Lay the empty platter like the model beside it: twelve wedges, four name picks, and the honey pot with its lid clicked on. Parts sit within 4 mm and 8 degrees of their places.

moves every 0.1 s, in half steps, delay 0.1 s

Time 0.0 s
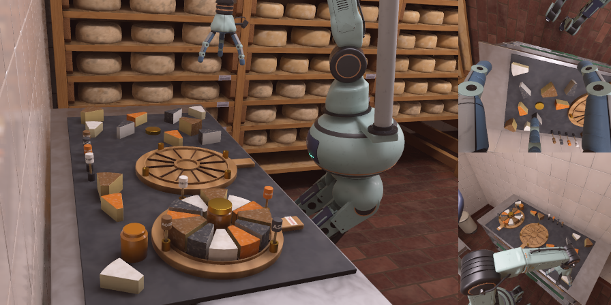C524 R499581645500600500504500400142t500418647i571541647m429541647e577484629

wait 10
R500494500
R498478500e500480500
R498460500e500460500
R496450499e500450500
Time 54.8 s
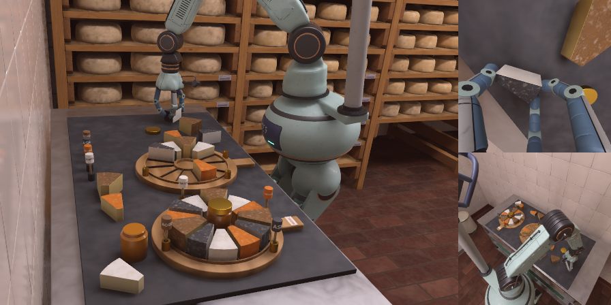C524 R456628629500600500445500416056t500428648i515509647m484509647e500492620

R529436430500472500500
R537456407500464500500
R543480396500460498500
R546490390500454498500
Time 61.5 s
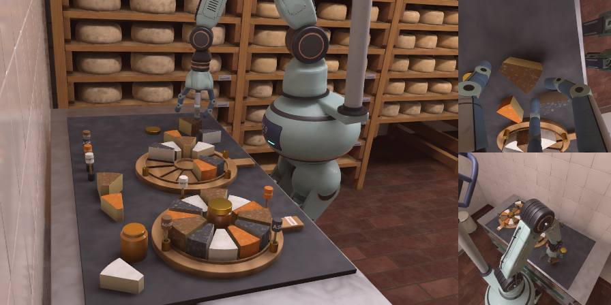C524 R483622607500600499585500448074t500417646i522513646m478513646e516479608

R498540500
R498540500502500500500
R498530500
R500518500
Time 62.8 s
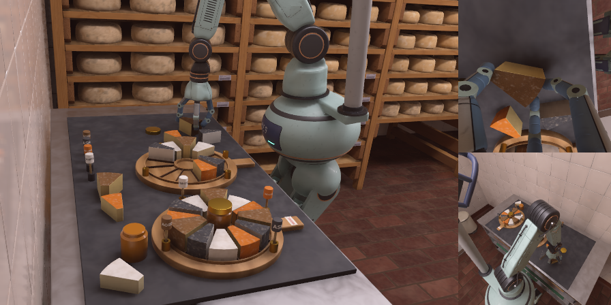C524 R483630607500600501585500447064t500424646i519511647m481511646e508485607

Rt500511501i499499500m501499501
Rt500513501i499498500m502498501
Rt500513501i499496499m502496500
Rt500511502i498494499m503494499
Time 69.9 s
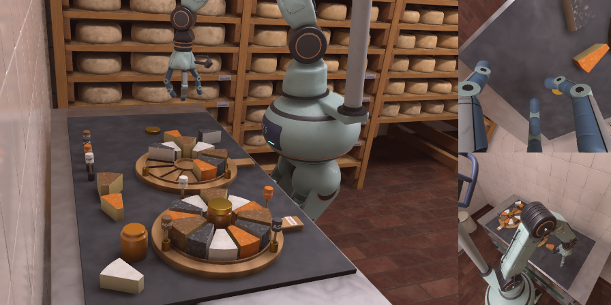C524 R467609621500600498423499436074t500418646i523514646m477513647e518478615

R458494598502590498500
R458494600502588500500
R455492604502588500500
R452492609502588500500
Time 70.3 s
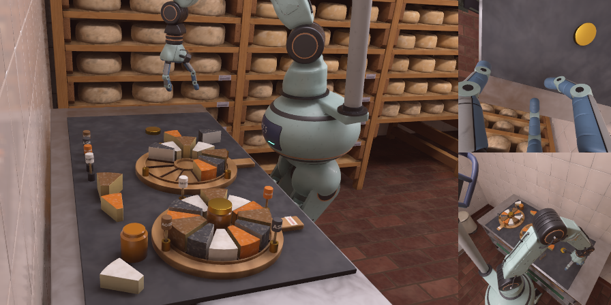C524 R457608642501600498400501498074t500418646i523514646m477513647e512482625

R452494611502584500500
R450494613502580500500
R452492611502570500500
R454496610502562500500
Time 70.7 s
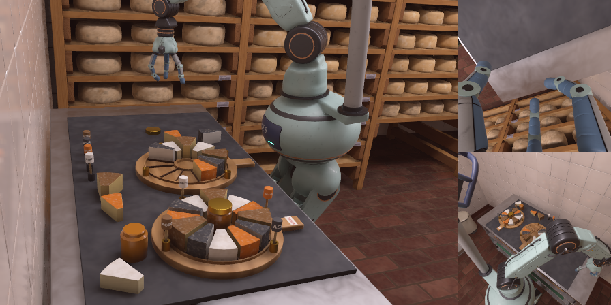C524 R446606666500600498419501558074t500418646i523514646m477513647e506489636

R465514585502544500500
R476530555502526500500
R487524526502512500500
hold
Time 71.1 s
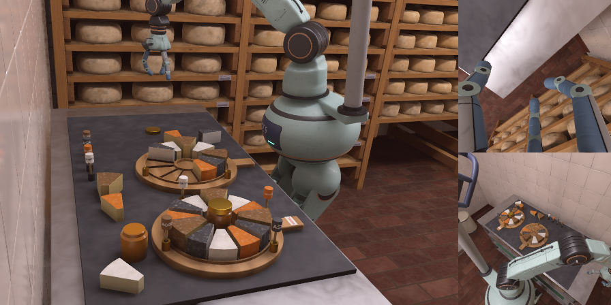C524 R438608685500600499444501583074t500418646i523514646m477513647e499500647

hold
hold
hold
B500502500
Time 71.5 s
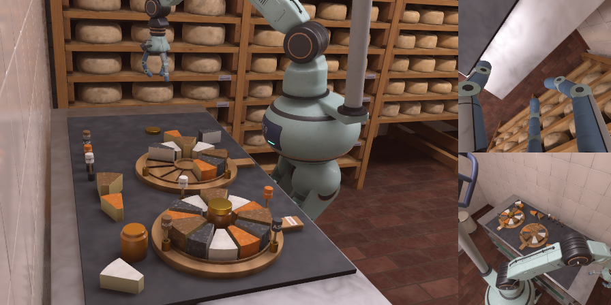C524 R438609686500600499445501584074t500418646i523514646m477513647e499501648

B500504500
B500508500
B501511500
B501514500
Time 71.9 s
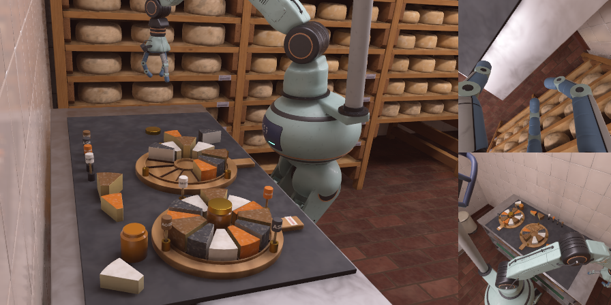C524 R438609685500600499445501583074t500418646i523514646m477513647e499501646

B501517500
B502520500
B502523500
B502526500
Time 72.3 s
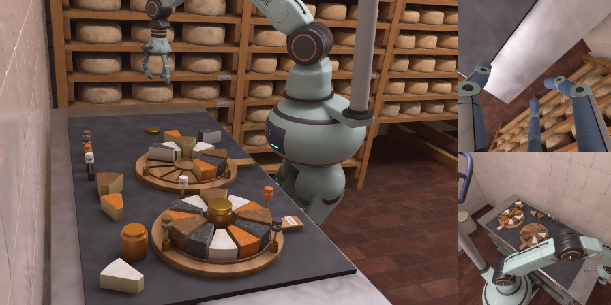C524 R440609678500600499445501583074t500418646i523514646m477513647e501501639

B502528500
B502530500
B502532501
B502533501
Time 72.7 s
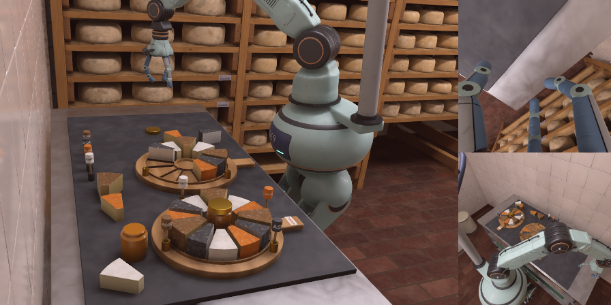C524 R443609666500600499445501583074t500418646i523514646m477513647e504501627

B503535500
B503536500
B503538500
B503538500
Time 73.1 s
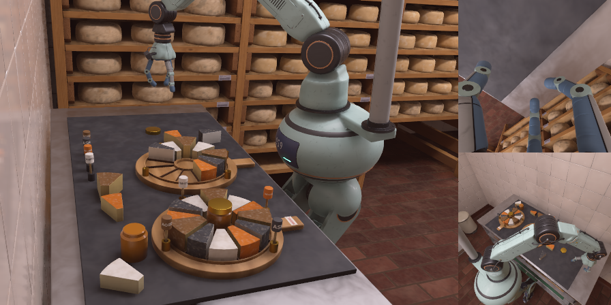C524 R447609651500600499445501583074t500418646i523514646m477513647e508501612

B503539500
B503539500
B503539500
B503539501
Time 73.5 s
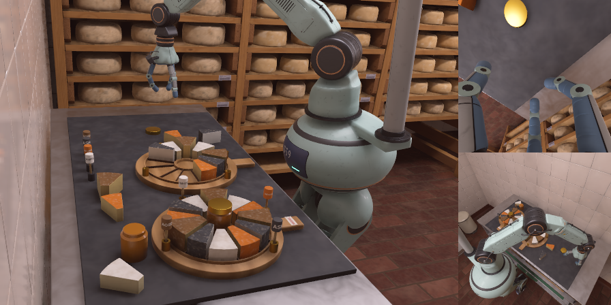C524 R452609634500600499445501583074t500418646i523514646m477513647e513501596

B503538501
B502537500
B502536500
B503533500
